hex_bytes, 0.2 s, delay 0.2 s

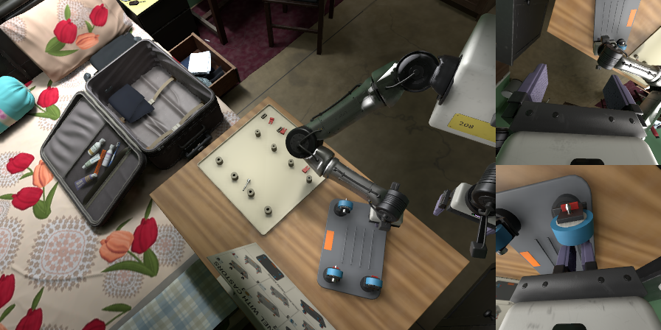R 271 1220 341, 0 100 0, 97 0 -24, 12. L 364 833 237, 0 100 0, -88 0 48, 94. Base. Camera 1299, -14 89 43, 99 15 0

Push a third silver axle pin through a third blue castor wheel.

800800800800800800BA9800800800800800800000800800800
